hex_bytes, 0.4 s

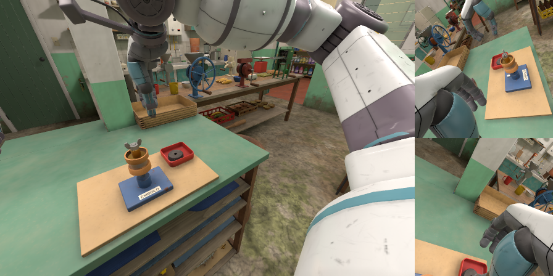R -155 148 407, 1 100 0, -39 0 92, 50, tips 21 23 153, 30 93 154, 5 93 154. L -403 152 187, 0 100 0, -47 -1 -88, 70, tips 21 -13 153, 30 -103 154, 5 -103 154. Base. Camera 393, 0 52 85, 100 0 0

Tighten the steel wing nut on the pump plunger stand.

4C2B157BF7FC8085E3946800800800800800800800800800800800800800800800681800800800800800800800800800800800800
